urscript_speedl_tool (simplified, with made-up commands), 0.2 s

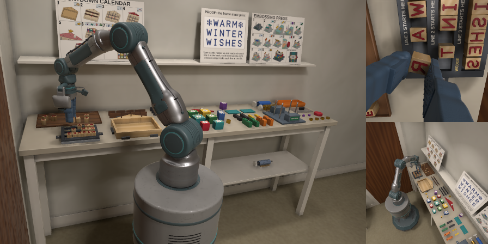R -482 535 1207, 0 100 0, 6 0 -100, 23. Base. Camera 609, 3 38 92, 100 -9 0

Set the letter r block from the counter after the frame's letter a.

speedl(in_tool([0.038, -0.006, 0.032, 0.03, 0.02, -0.99]), a=5)
rq_move(201)
set_base([0.000, 0.000, 0.00])
